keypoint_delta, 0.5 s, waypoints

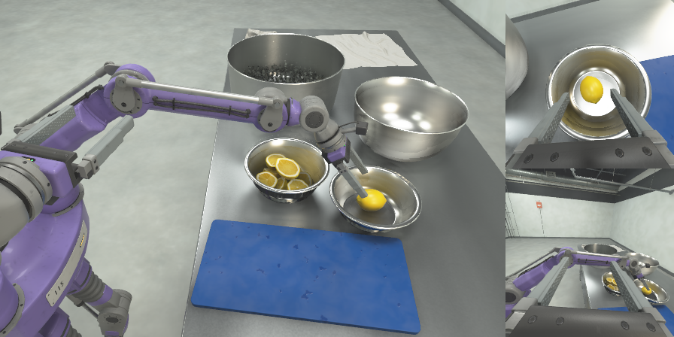R -218 284 427, 22 7 97, 97 3 -23, 80. L 290 646 689, 62 77 -14, -24 2 -97, 80. Camera 1639, 0 66 75, 100 -1 0

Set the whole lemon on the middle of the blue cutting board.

R500500500 L529552490503500506499500497
